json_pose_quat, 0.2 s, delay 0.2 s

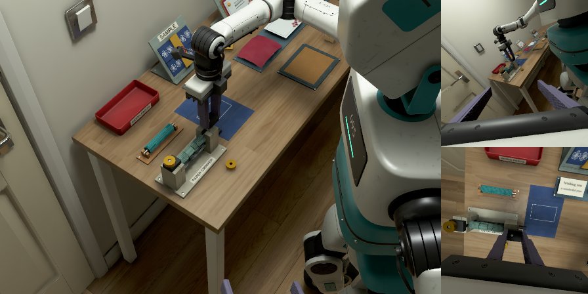R 428 -271 935, 0 0 -100, -57 -82 0, 37. L 316 251 1059, 23 -90 -37, -95 -12 -30, 128. Base. Camera 384 616 1956, 1 -61 -79, -100 -2 0
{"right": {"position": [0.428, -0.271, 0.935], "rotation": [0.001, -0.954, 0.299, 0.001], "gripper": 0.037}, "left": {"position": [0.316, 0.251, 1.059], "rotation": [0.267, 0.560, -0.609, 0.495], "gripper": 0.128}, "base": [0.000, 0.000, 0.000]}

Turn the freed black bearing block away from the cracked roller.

{"right": {"position": [0.428, -0.271, 0.938], "rotation": [0.000, -0.954, 0.298, 0.003], "gripper": 0.009}}
